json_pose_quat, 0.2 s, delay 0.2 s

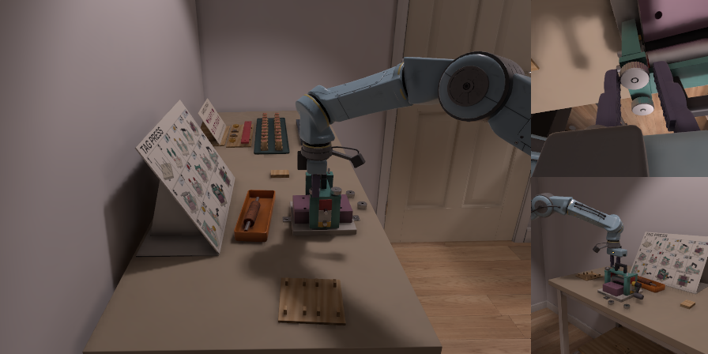R 747 47 120, -1 1 -100, 78 -62 -1, 30. Base. Camera 127 605 529, 76 -51 -41, -57 -82 -3
{"arm": {"position": [0.747, 0.047, 0.120], "rotation": [0.006, -0.901, -0.435, 0.001], "gripper": 0.030}, "base": [0.000, 0.000, 0.000]}

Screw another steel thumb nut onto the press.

{"arm": {"position": [0.745, 0.036, 0.120], "rotation": [0.006, -0.643, -0.765, 0.000]}}
